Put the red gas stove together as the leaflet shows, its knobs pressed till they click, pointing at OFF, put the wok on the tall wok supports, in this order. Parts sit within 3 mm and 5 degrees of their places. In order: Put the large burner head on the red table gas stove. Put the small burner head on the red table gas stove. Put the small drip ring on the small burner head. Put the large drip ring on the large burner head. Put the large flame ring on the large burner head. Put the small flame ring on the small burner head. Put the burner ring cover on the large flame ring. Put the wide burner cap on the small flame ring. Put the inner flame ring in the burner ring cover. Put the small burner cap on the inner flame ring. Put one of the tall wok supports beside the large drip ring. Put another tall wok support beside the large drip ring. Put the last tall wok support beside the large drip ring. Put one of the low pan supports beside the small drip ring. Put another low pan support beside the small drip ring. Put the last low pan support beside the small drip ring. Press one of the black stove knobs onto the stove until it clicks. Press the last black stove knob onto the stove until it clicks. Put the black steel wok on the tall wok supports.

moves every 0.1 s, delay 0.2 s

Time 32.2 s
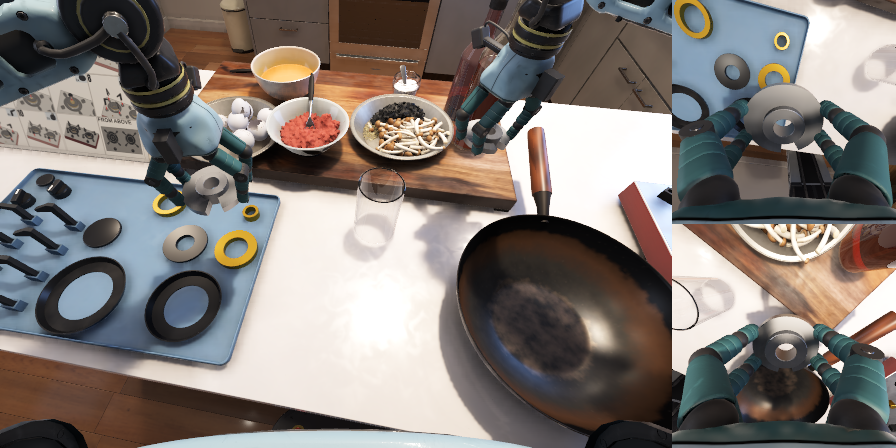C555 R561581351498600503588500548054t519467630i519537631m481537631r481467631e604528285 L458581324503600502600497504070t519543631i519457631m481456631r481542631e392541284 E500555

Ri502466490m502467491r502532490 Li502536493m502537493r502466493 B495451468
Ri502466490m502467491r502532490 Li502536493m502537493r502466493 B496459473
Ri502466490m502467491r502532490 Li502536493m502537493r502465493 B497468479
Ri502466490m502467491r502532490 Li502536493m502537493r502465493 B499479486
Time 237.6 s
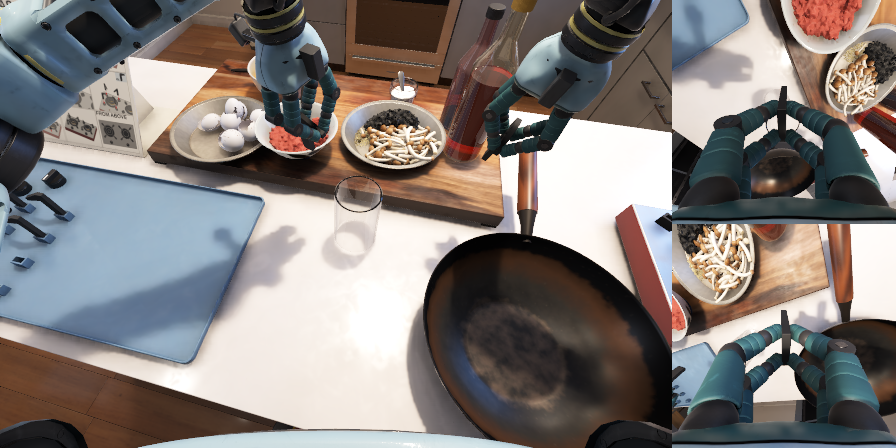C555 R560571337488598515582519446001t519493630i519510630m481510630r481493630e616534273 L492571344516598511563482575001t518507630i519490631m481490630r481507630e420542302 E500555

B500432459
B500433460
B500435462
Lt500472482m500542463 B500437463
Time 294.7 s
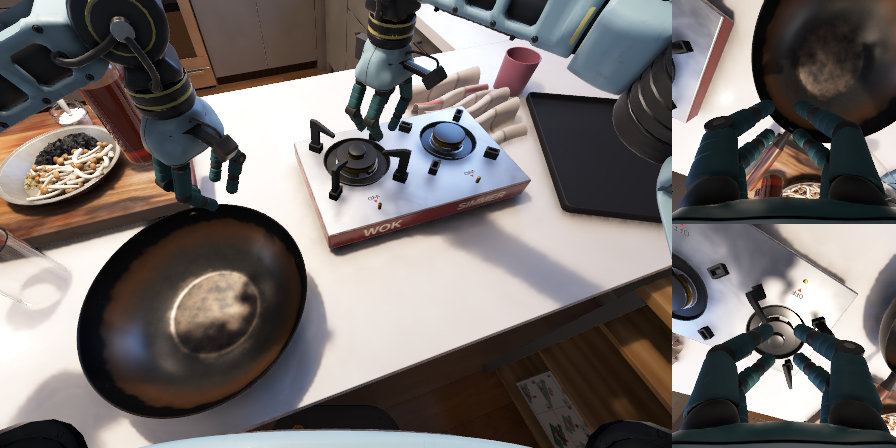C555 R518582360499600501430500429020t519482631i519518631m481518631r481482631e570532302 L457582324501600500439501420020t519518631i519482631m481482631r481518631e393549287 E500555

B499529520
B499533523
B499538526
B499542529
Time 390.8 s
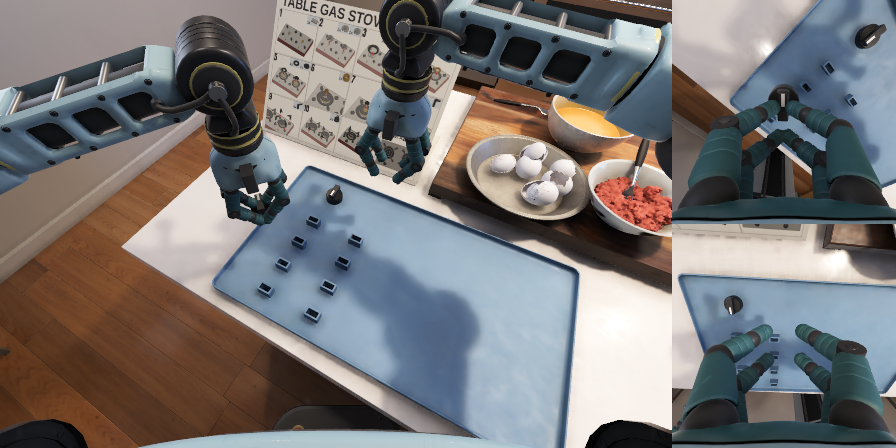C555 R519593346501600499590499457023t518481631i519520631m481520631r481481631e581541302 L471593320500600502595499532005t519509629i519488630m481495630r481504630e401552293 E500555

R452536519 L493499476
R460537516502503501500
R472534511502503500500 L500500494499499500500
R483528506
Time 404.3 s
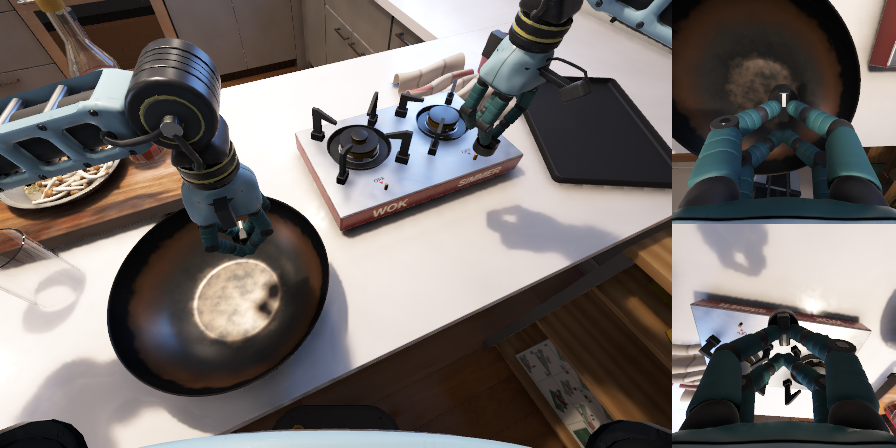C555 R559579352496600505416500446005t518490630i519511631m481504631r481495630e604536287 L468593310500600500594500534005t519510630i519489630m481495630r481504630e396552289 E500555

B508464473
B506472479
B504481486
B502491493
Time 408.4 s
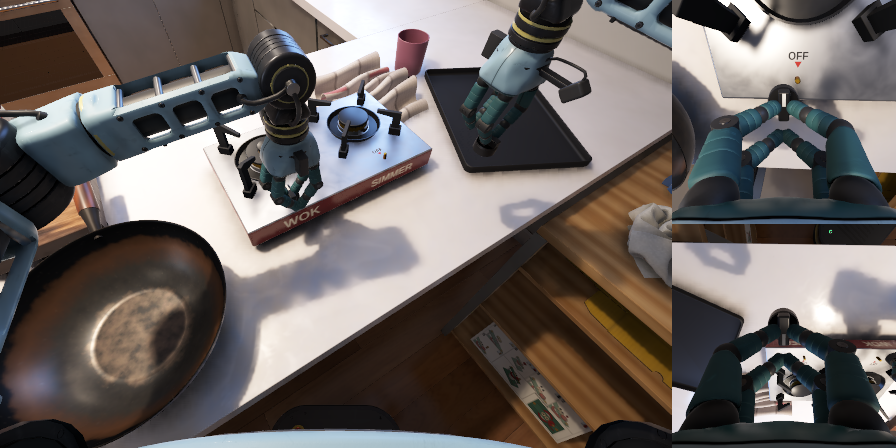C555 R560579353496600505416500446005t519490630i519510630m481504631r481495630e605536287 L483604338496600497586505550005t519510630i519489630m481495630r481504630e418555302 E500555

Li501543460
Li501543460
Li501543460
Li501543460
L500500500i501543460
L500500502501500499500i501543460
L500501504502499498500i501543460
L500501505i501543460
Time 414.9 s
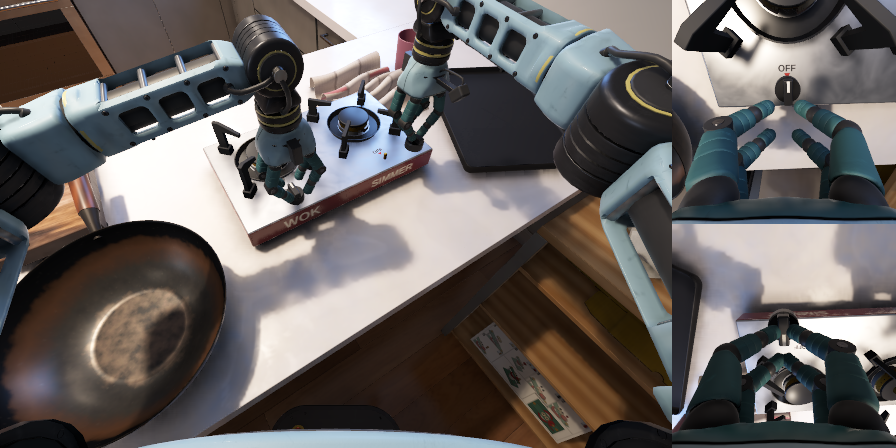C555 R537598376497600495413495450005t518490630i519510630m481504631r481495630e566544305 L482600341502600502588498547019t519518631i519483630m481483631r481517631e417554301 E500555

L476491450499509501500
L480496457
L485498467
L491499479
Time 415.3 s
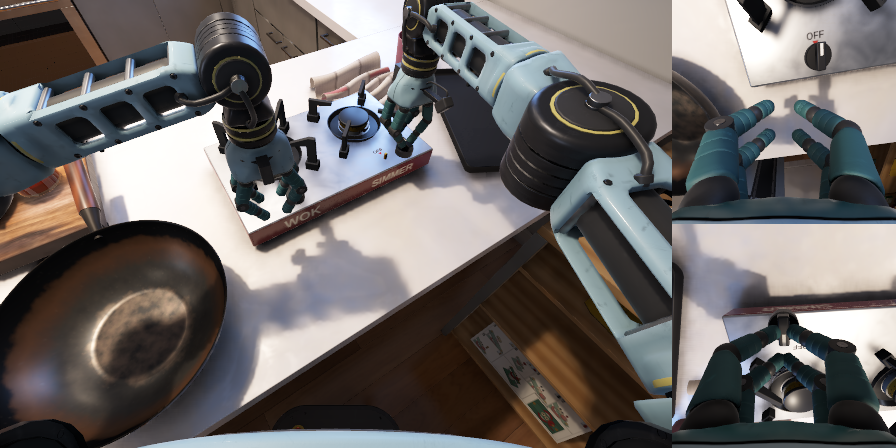C555 R535604379496600496413495452005t518490630i519510630m481504631r481495630e554549306 L475595325501600502594499535019t519518631i519482631m481482631r481517631e405553295 E500555

R501500498501500500500
L499500495
hold
L500500498
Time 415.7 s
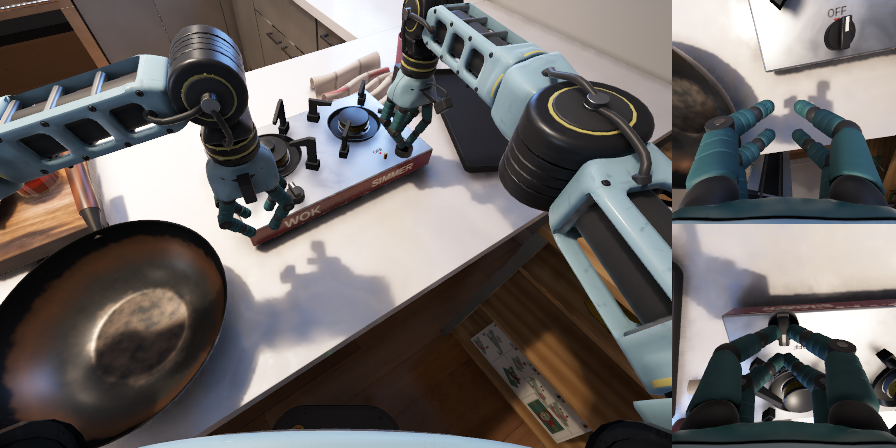C555 R535604379496600496413495452005t518490630i519510630m481504631r481495630e554549306 L472595320501600501594499535019t519518631i519482631m481482631r481517631e402553293 E500555

hold
R501499496
hold
hold
hold
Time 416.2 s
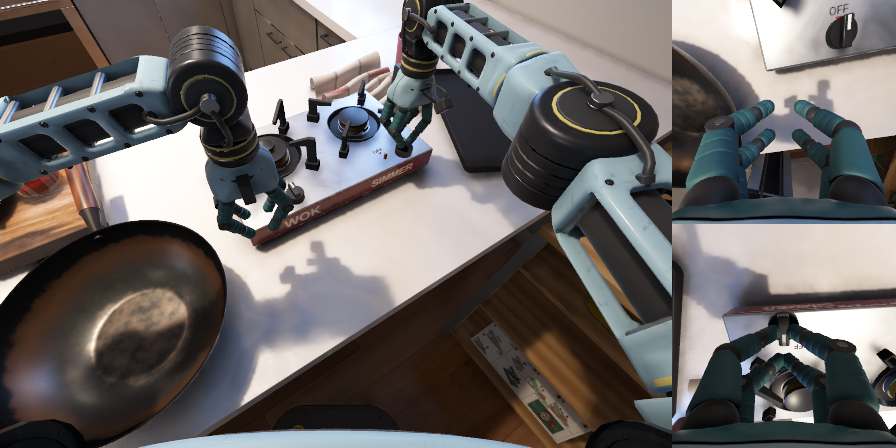C555 R535604379496600497413495452005t518490630i519510630m481504631r481495630e555549306 L472595320500600501594499535019t519518631i519482631m481482631r481517631e401553293 E500555

hold
hold
hold
L501499499
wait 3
R500499497
R498499498
R495500497e470504496
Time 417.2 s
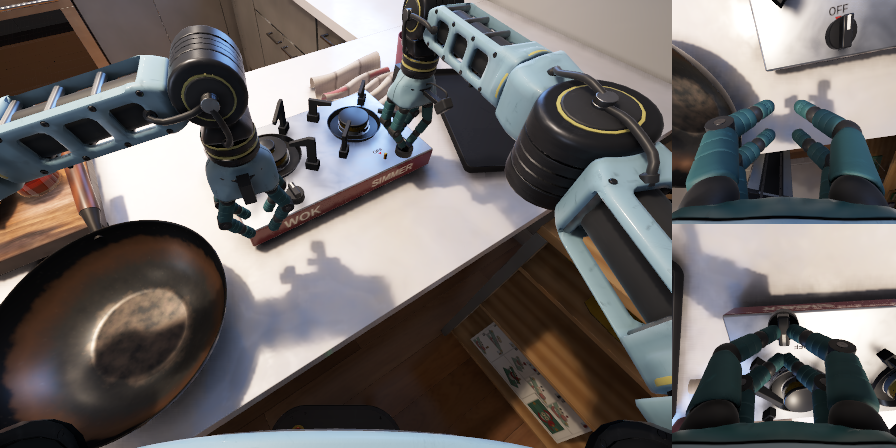C555 R535604379496600497413495452005t518490630i519510630m481504631r481495630e556549306 L472595320500600501594500535019t519518631i519482631m481482631r481517631e402553293 E500555

R493500496500500499500e468504496
R493500495e474504496
hold
hold
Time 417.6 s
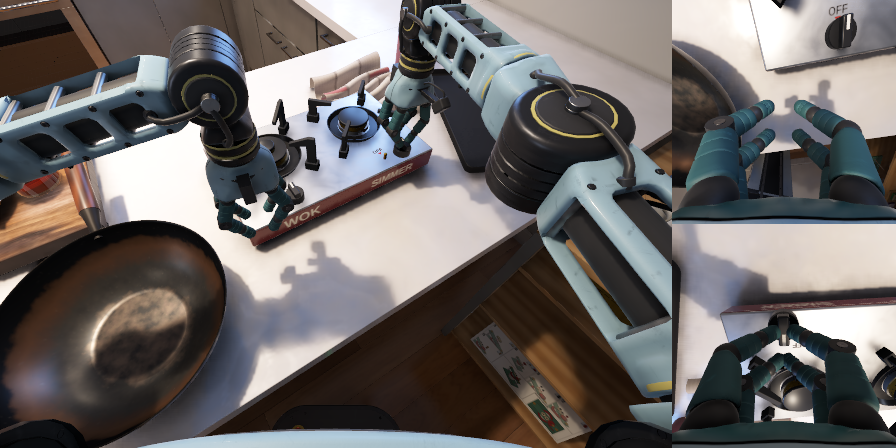C555 R533604379496600496413495452005t518489630i519510630m481504631r481495630e549550305 L472595320500600501594500535019t519518631i519482631m481482631r481517631e401553293 E500555

hold
hold
hold
hold
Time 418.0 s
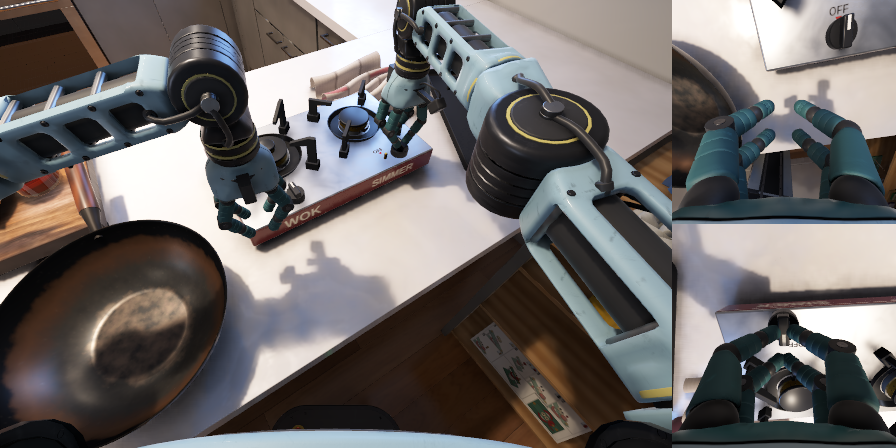C555 R532604379497600497413496452005t518489630i519510630m481504631r481495630e546550304 L472595320500600501594500535019t519518631i519482631m481482631r481517631e402553293 E500555

hold
R500499496
R497499496
hold
R498499496
hold
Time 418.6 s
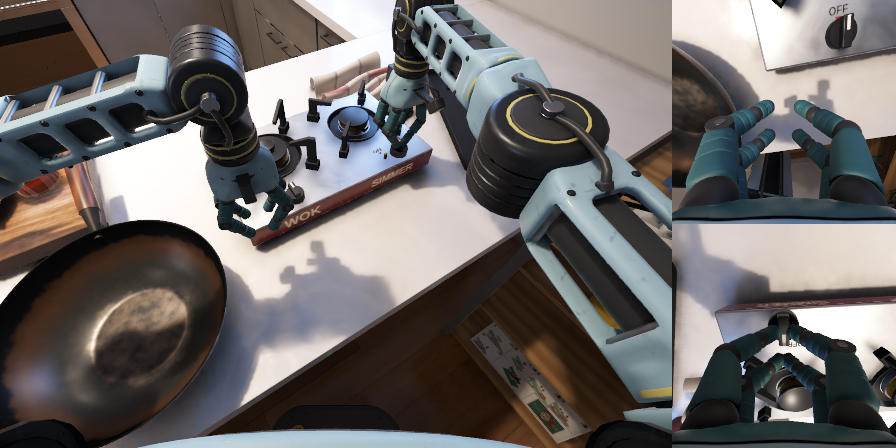C555 R532604379497600497413496452005t518489630i519510630m481504631r481495630e546550304 L472595320500600501594500535019t519518631i519482631m481482631r481517631e402553293 E500555

hold
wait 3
R500499496e505500501
Re507499501
hold
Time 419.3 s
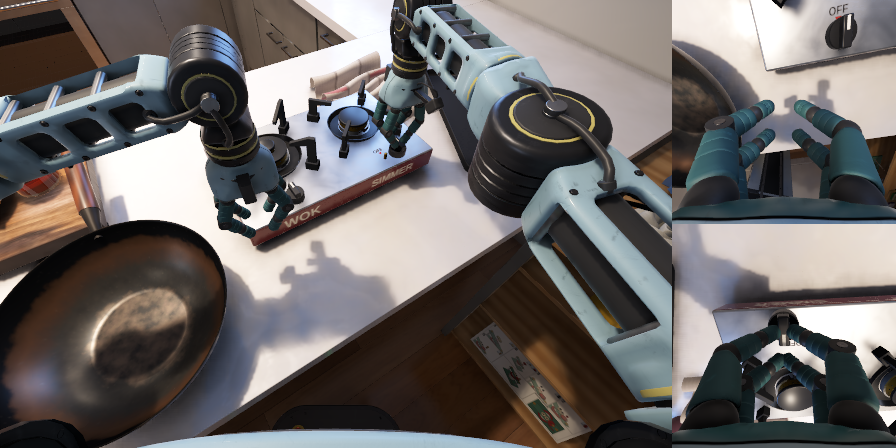C555 R531604379497600497413496452005t518489630i519510630m481504631r481495630e546550304 L472595320500600501594499535019t519518631i519482631m481482631r481517631e402553293 E500555

R500500496
hold
hold
hold
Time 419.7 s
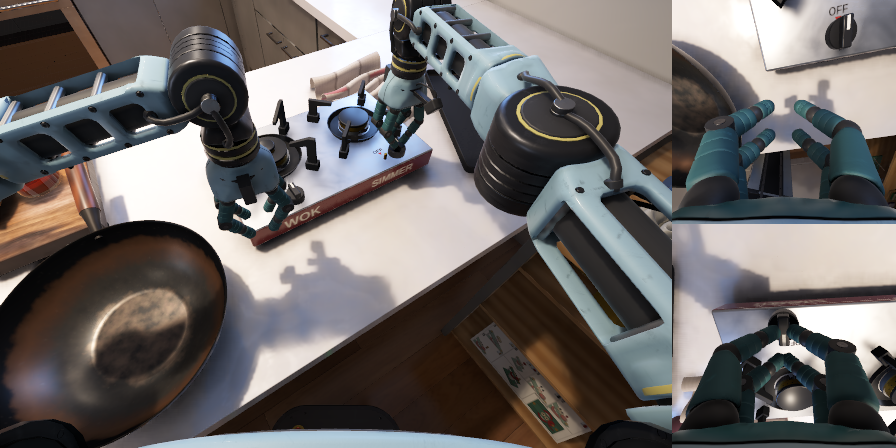C555 R531604379497600497413496452005t518489630i519510630m481504631r481495630e548550305 L472595320500600501594500535019t519518631i519482631m481482631r481517631e402553293 E500555

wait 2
Rt501527484i499457461
R501500497
R501501497
R501502496
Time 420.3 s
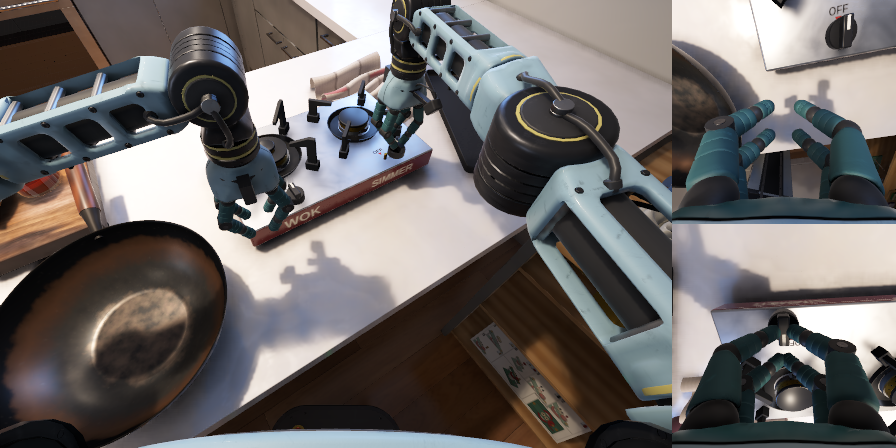C555 R531605379497600497413496452005t518490630i519510630m481504631r481495630e548550305 L472595320500600501594500535019t519518631i519482631m481482631r481517631e402553293 E500555

R501502496
R501502496
hold
R501502496
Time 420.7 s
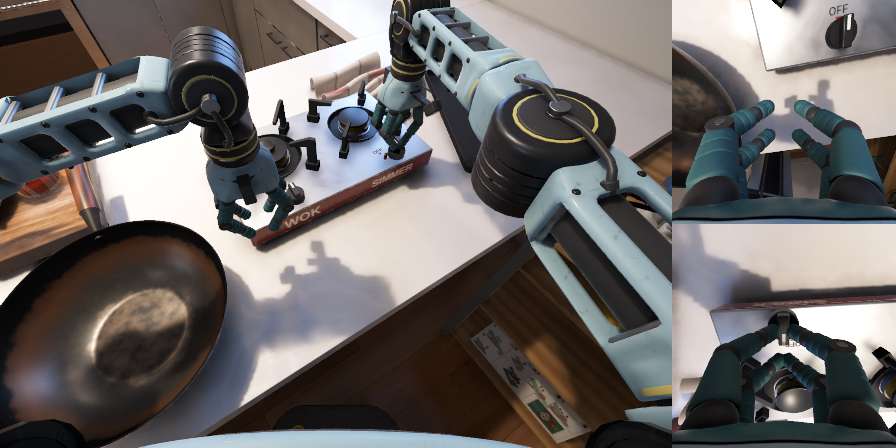C555 R531605379497600497413496452005t519490630i519510630m481504631r481495630e547550305 L472595320500600501594499535019t519518631i519482631m481482631r481517631e402553293 E500555

hold
R501502496
R501502496
R501502496
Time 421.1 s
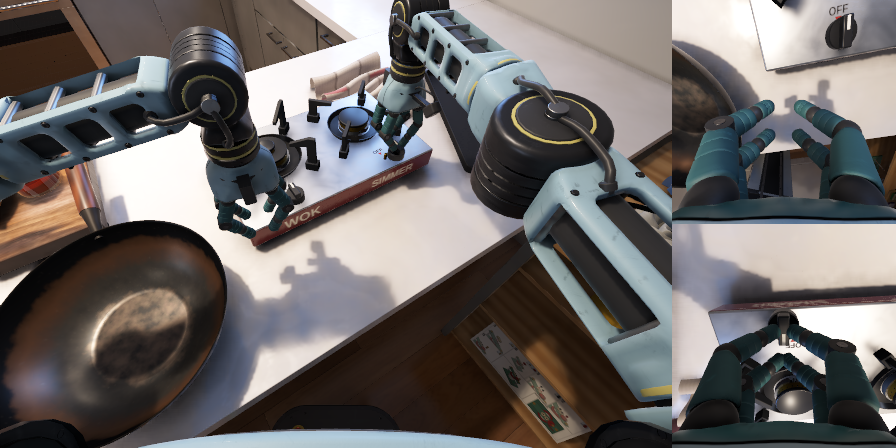C555 R531606379497600497413496452005t519489630i519510630m481504631r481495630e547551305 L472595320500600501594499535019t519518631i519482631m481482631r481517631e402553293 E500555

R501502497 L501500499
hold
R501501497
hold
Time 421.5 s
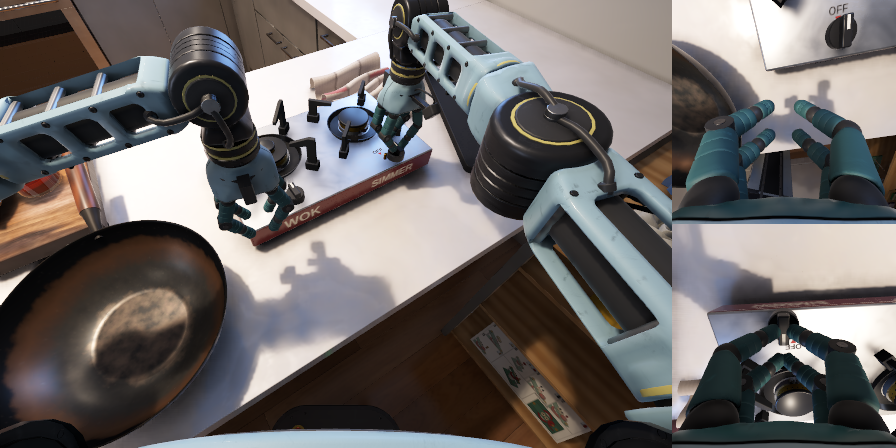C555 R531607379497600497413496452005t519489630i519510630m481504631r481495630e547551305 L472595320500600501594500535019t519518631i519482631m481482631r481517631e402553293 E500555

R501501496
hold
R500502496
R500502496
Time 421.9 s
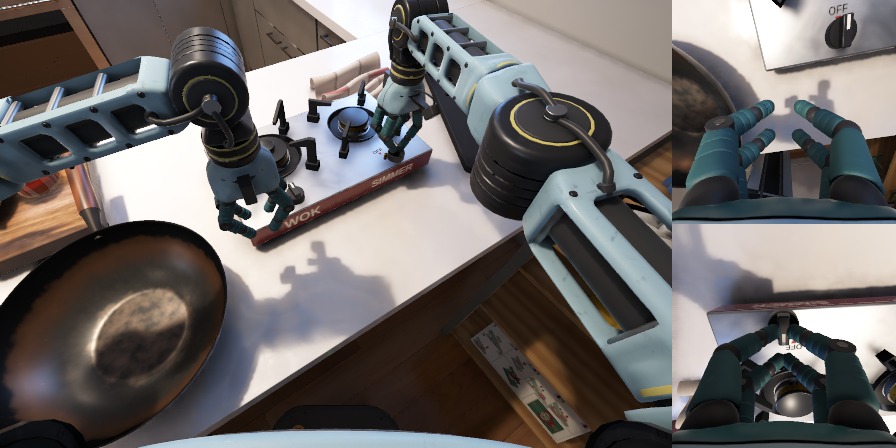C555 R531607379497600497413496452005t519489630i519510630m481504631r481495630e547551305 L472595320500600501594500535019t519518631i519482631m481482631r481517631e402553293 E500555

R501502496
R501502496
R501502496
R501502497
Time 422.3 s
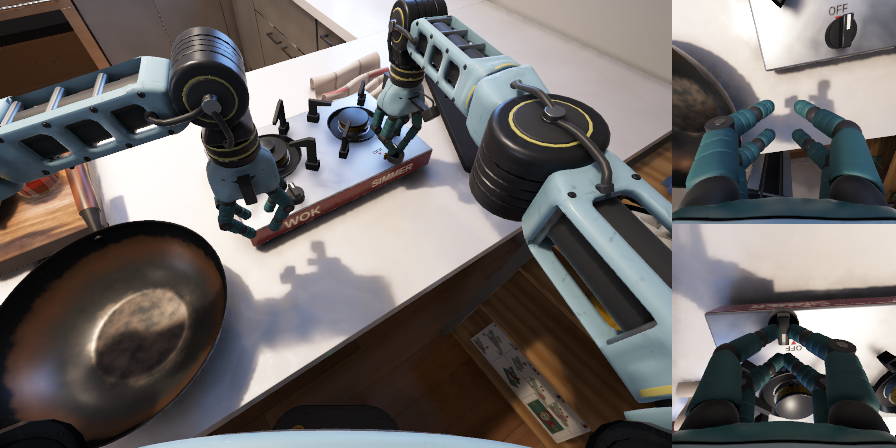C555 R531608379497600496413496452005t519489630i519510630m481504631r481495630e547551305 L472595320500600501594500535019t519518631i519482631m481482631r481517631e402553293 E500555

R501502497
hold
R501502496
hold
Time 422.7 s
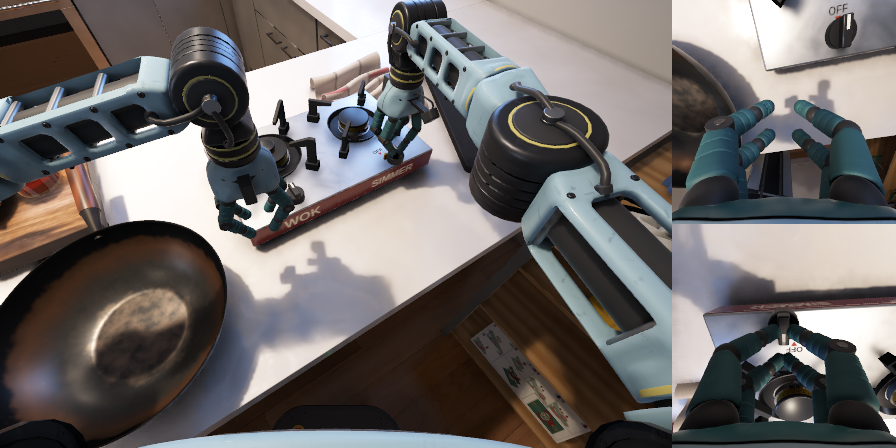C555 R531609379497600497413496452005t519489630i519510630m481504631r481495630e547552305 L472595320500600501594500535019t519518631i519482631m481482631r481517631e402553293 E500555

R500502496
hold
R500502497
hold
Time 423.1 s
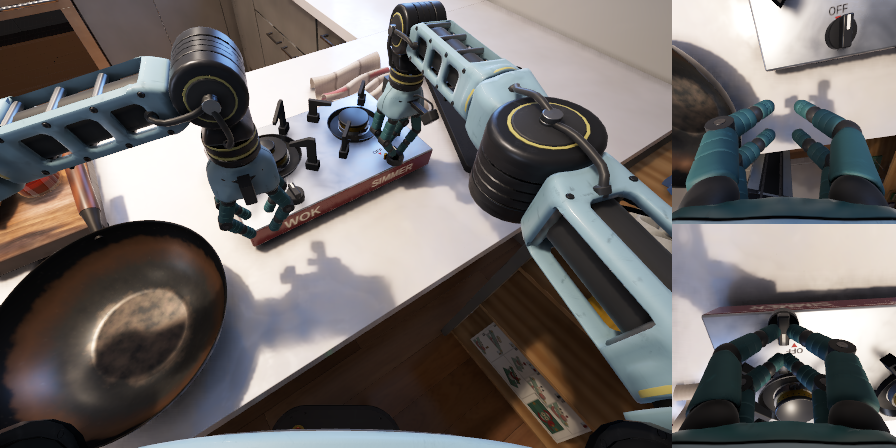C555 R531610378497600496413496452005t519489630i519510630m481504631r481495630e547552305 L472595320500600501594500535019t519518631i519482631m481482631r481517631e402553293 E500555

hold
R501501497
hold
R500500498
R500499498
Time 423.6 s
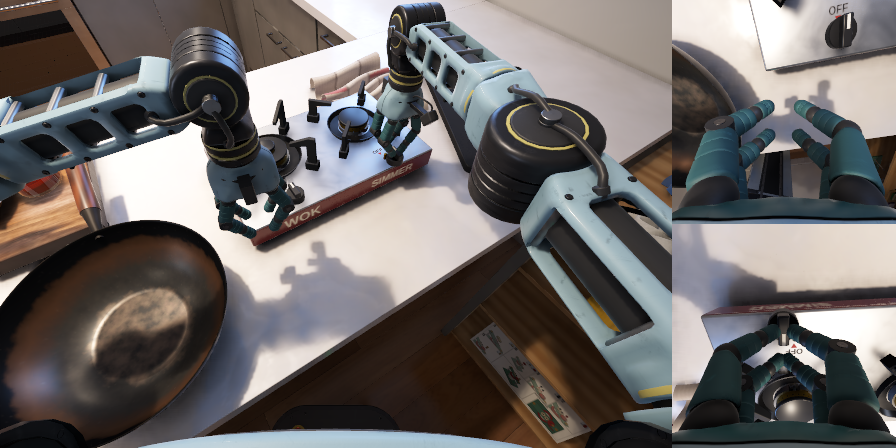C555 R531610379497600497413496452005t519490630i519510630m481504631r481495630e547552305 L472595320500600501594499535019t519518631i519482631m481482631r481517631e402553294 E500555

R501499498
R502498498
R502498496
R501500496
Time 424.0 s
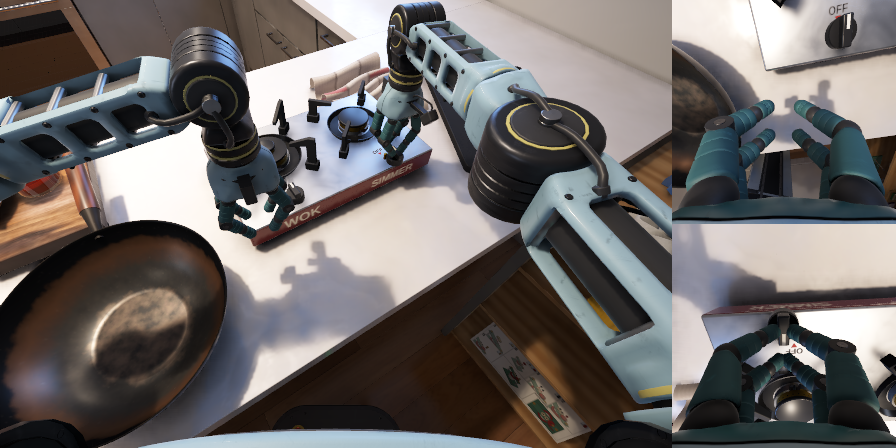C555 R531610379497600497413496452005t519490630i519510630m481504631r481495630e547552305 L472595320500600501594500535019t519518631i519482631m481482631r481517631e402553293 E500555

hold
R500501495
R500502495
hold
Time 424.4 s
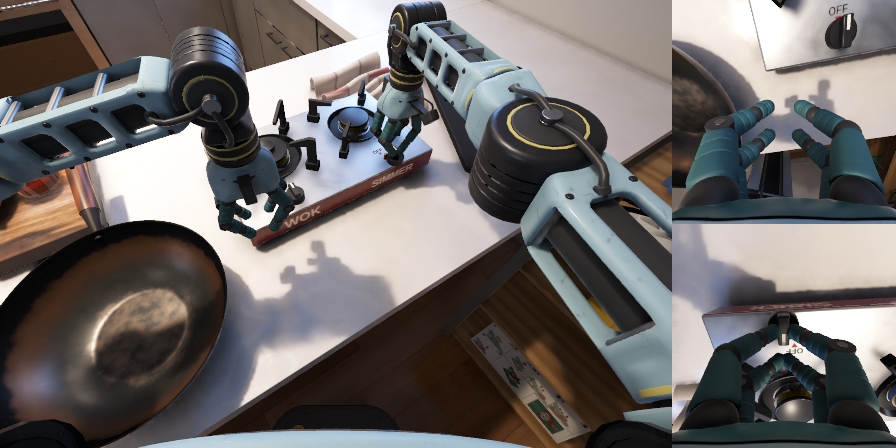C555 R531610378497600496413496452005t519489630i519510630m481504631r481495630e547552305 L472595320500600501594500535019t519518631i519482631m481482631r481517631e402553293 E500555

R501501496
hold
R501499496
R500499496
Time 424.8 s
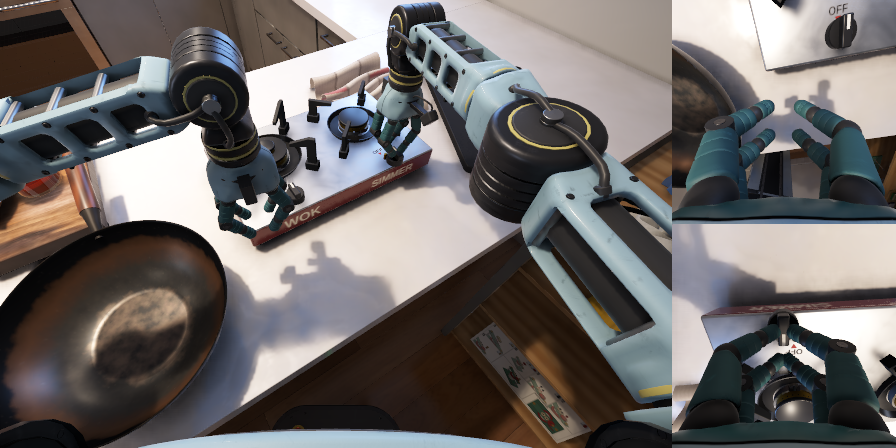C555 R531610378498600496413496452005t519490630i519510630m481504631r481495630e547552305 L472595320500600501594499535019t519518631i519482631m481482631r481517631e402553293 E500555

hold
R500498496
R500498497
R499499498
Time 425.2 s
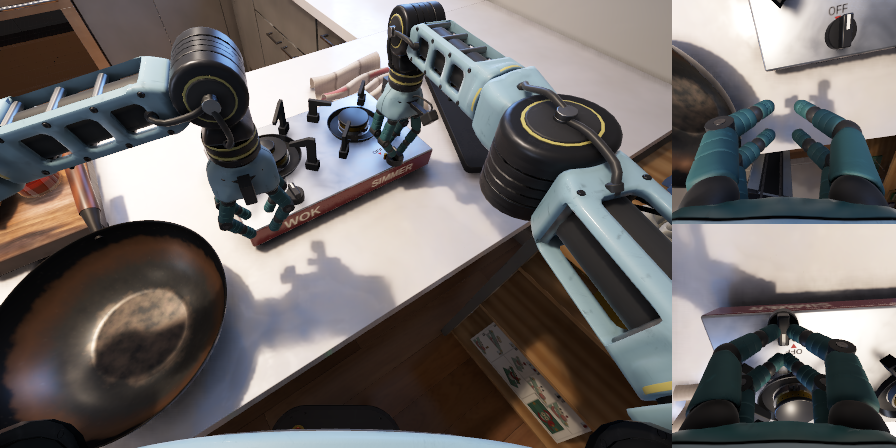C555 R530610378498600496413496452005t519489630i519510630m481504631r481495630e551552305 L472595320500600500594500535019t519518631i519482631m481482631r481517631e401553293 E500555

R499500498
R499501497
R500502497
R501502497
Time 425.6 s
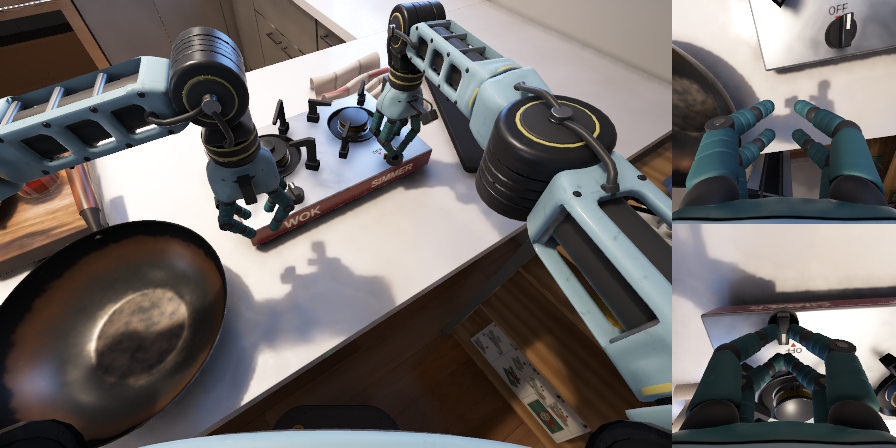C555 R530609379497600497413496452005t519489630i519510630m481504631r481495630e548552305 L472595320500600501594500535019t519518631i519482631m481482631r481517631e402553293 E500555

R501503497
hold
R501503497
hold
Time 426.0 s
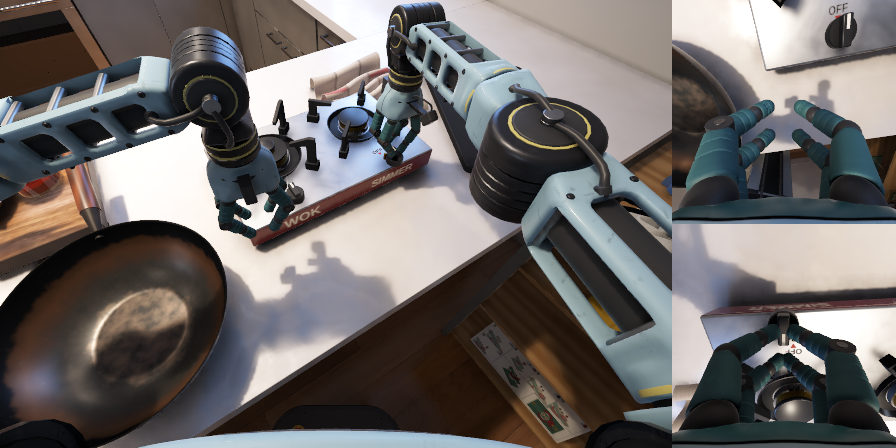C555 R530610378497600496413496452005t519489630i519510630m481504631r481495630e547552305 L472595320500600501594500535019t519518631i519482631m481482631r481517631e402553294 E500555

R500501498
hold
R500500498
hold
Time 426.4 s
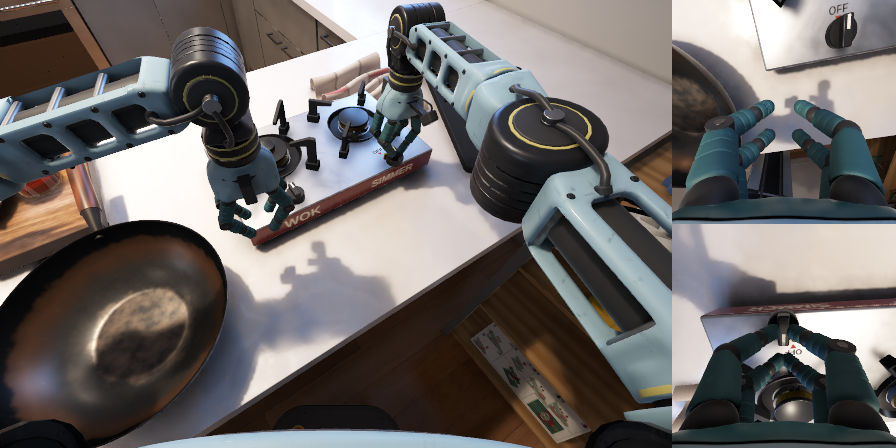C555 R531610378497600496413496452005t519489630i519510630m481504631r481495630e548552305 L472595320500600501594499535019t519518631i519482631m481482631r481517631e402553294 E500555

R501500498
hold
R501501498
hold
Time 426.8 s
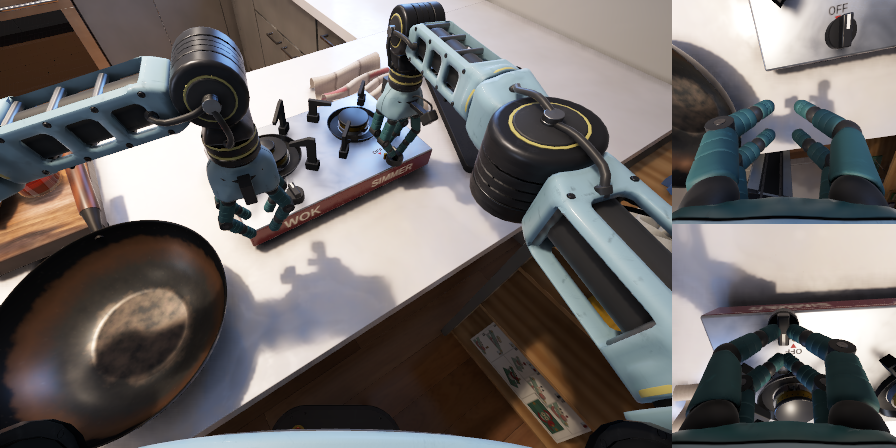C555 R530610378497600496413496452005t519489630i519510630m481504631r481495630e547552305 L472595320500600501594500535019t519518631i519482631m481482631r481517631e402553294 E500555

R501502498
hold
R502502498
R503501498
hold
R504499499
hold
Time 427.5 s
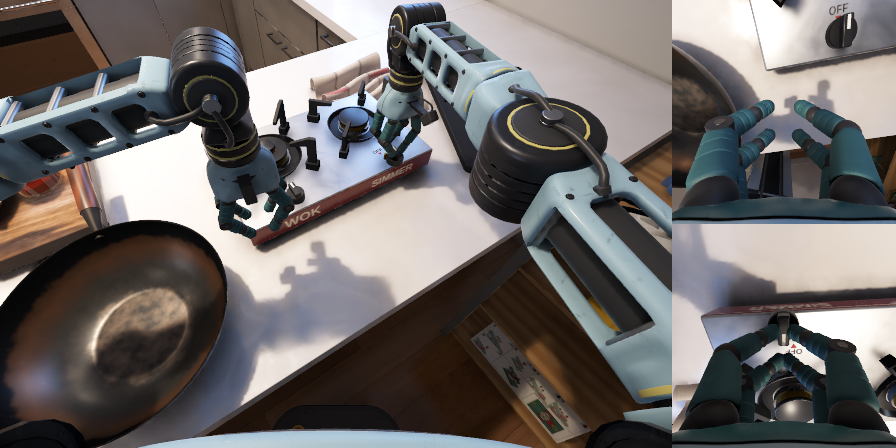C555 R531610379497600497413496452005t519490630i519510630m481504631r481495630e547552305 L472595320500600501594499535019t519518631i519482631m481482631r481517631e402553294 E500555

R503499497
R501498495
Re478501495 Le501500501
hold
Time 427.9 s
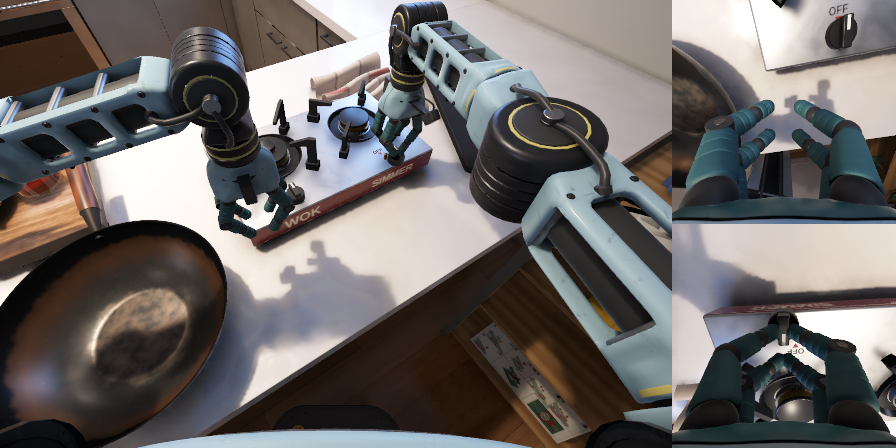C555 R531610379497600497413496452005t519489630i519510630m481504631r481495630e547552305 L472595320500600500594499535019t519518631i519482631m481482631r481517631e402553293 E500555

R500501494
R500501495
R501502496
R502502496
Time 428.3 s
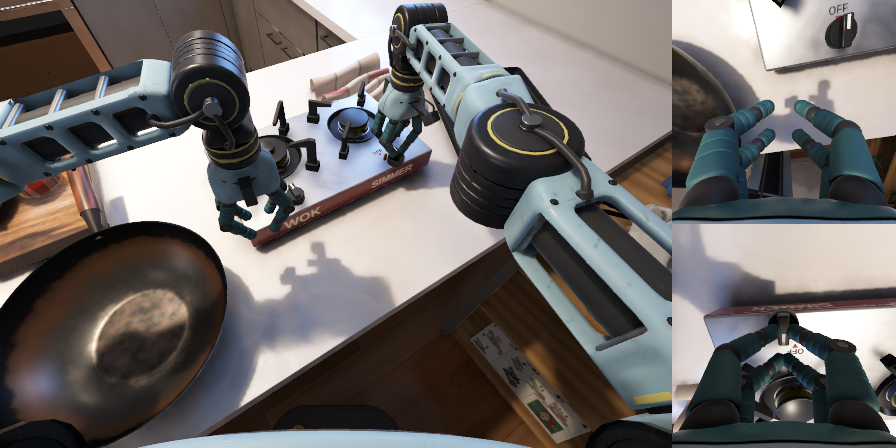C555 R531610378497600497413496452005t519489630i519510630m481504631r481495630e541553303 L472595320500600500594500535019t519518631i519482631m481482631r481517631e402553293 E500555

R502502496
hold
R501502497
R500501497
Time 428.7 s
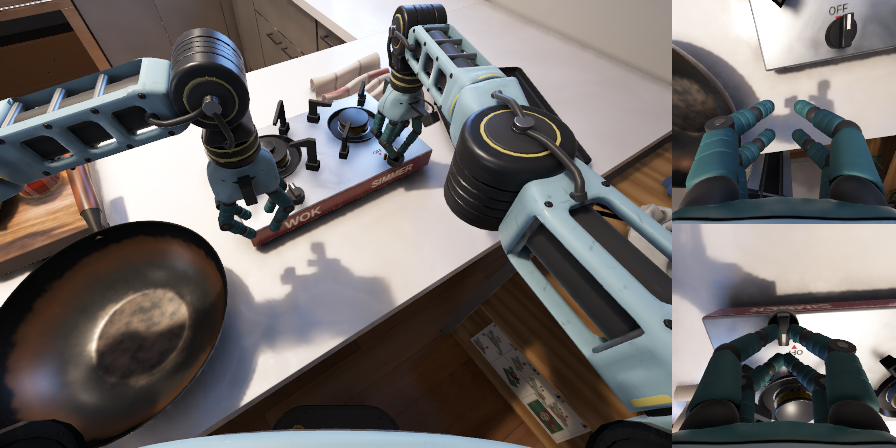C555 R531610378497600497412496452005t519490630i519510630m481504631r481495630e540553303 L472595320500600501594499535019t519518631i519482631m481482631r481517631e402553293 E500555

R499500497
hold
hold
R500501497
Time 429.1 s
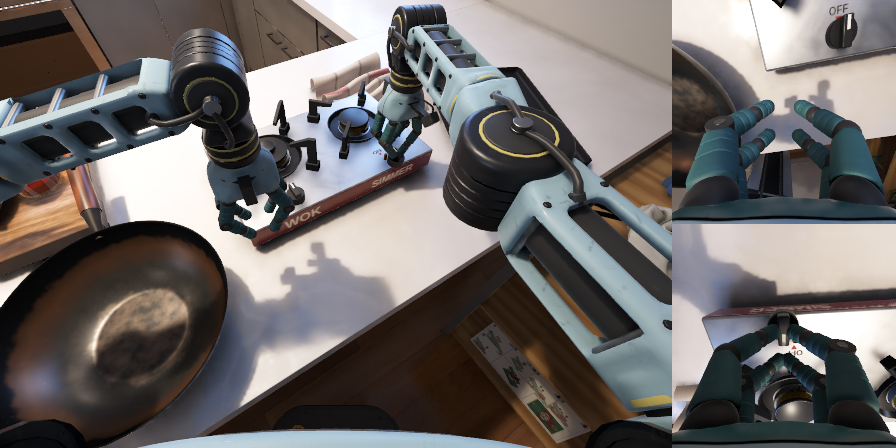C555 R531610378497600497412496452005t519489630i519510630m481504631r481495630e540553303 L472595320500600501594499535019t519518631i519482631m481482631r481517631e402553293 E500555

R500502497
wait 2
R499500497
hold
R500501497
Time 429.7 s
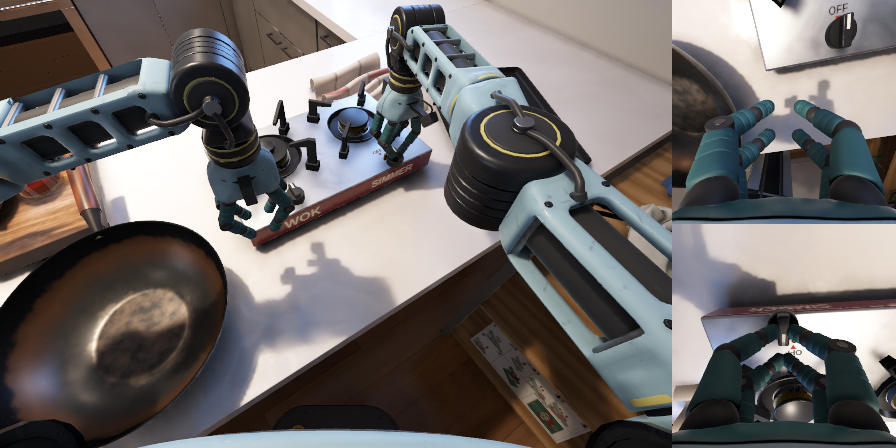C555 R531610378498600497413496452005t519489630i519510630m481504631r481495630e541553303 L472595320500600501594499535019t519518631i519482631m481482631r481517631e402553293 E500555

hold
hold
R500502497t499527483i501457462
R500501498
R499500499
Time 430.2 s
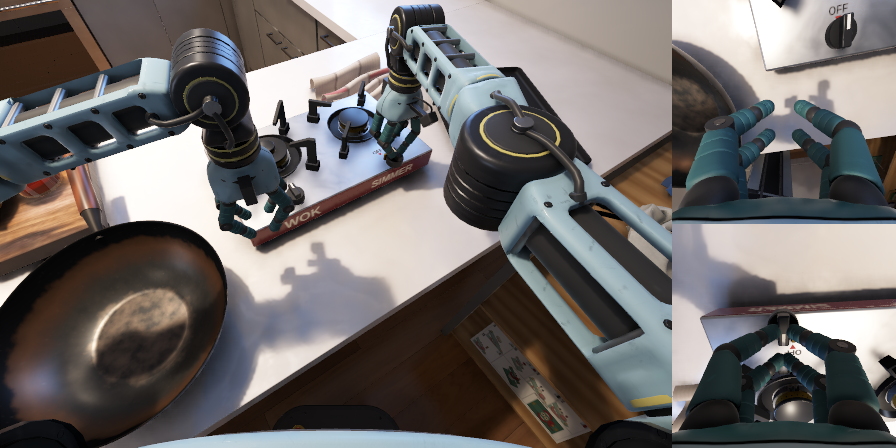C555 R531610378497600497413496452005t519489630i519510630m481504631r481495630e541553303 L472595320500600501594499535019t519518631i519482631m481482631r481517631e402553293 E500555

R498500499
R499501499
R500502498
R500502497
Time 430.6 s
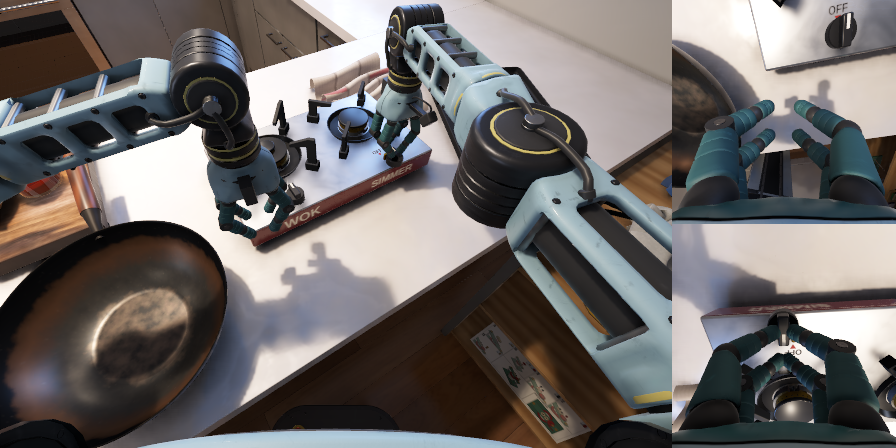C555 R530610378498600497412496452005t518489630i519510630m481504631r481495630e543553304 L472595320500600501594499535019t519518631i519482631m481482631r481517631e401554294 E500555

hold
hold
R499500499
hold
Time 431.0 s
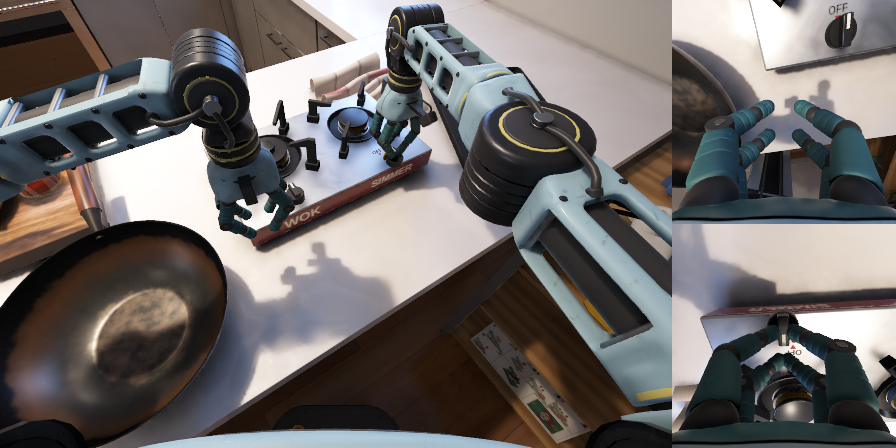C555 R531610378498600496412496452005t518489630i519510630m481504631r481495630e544553305 L472595320500600501594499535019t519518631i519482631m481482631r481517631e402554294 E500555

R500501498
hold
hold
hold
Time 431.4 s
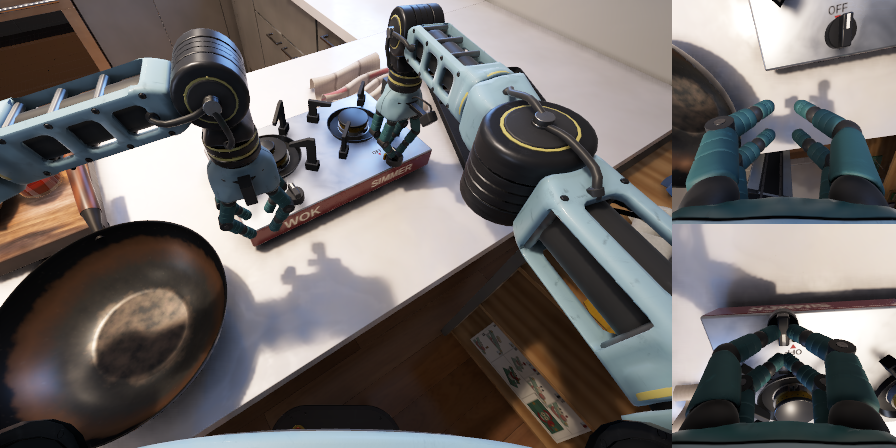C555 R530610378497600496413496452005t518489630i519510630m481504631r481495630e545553305 L472595320500600501594500535019t519518631i519482631m481482631r481517631e401554294 E500555

R500501498
R500500499
hold
R501500498
R501501498
